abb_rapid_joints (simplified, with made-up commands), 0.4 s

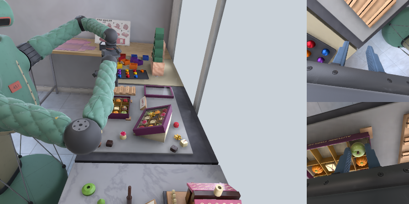R joints 87 25 -80 117 91 -99 -88, 603 58 871, 0 0 -100, -1 100 0, 32. L joints 125 65 -111 128 -73 90 1, 579 306 960, 0 0 -100, -86 -51 0, 40. Torso joints 475. Base. Camera 745 -923 1428, 10 86 -50, 99 -6 9
T_ROB_R: MoveAbsJ [86.9,25.1,-79.8,117.4,90.8,-98.9,-88.2], v10, fine, tool0;
T_ROB_R: g_MoveTo 32.3;
T_ROB_L: MoveAbsJ [125.1,65.2,-111.2,128.0,-72.7,89.9,0.5], v10, fine, tool0;
T_ROB_L: g_MoveTo 40.2;
Set_torso [475.0];
Set_base [0.0,0.0,0.0];

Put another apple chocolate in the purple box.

T_ROB_R: MoveAbsJ [86.7,25.0,-80.0,117.4,90.6,-98.8,-88.2], v10, fine, tool0;
T_ROB_R: g_MoveTo 35.3;
Set_base [0.0,-0.1,0.0];
